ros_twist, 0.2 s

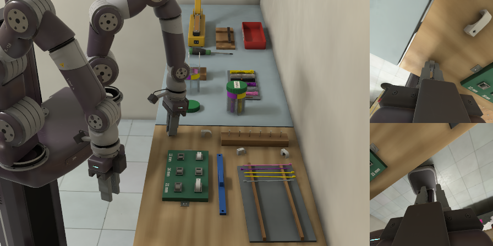R 306 -167 118, 0 0 -100, 0 -100 0, 24. L 234 328 20, -8 -9 -99, 74 -67 0, 11. Base. Camera 929 -1055 920, -37 79 -49, 91 42 0

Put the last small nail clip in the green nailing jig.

right_twist: {linear: {x: 0.000, y: 0.000, z: 0.000}, angular: {x: 0.00, y: 0.00, z: 0.00}}
right_gripper: {position: 0.024}
left_twist: {linear: {x: 0.000, y: 0.000, z: 0.000}, angular: {x: 0.00, y: 0.00, z: 0.00}}
left_gripper: {position: 0.000}
cmd_vel: {linear: {x: 0.000, y: 0.000}, angular: {z: 0.00}}
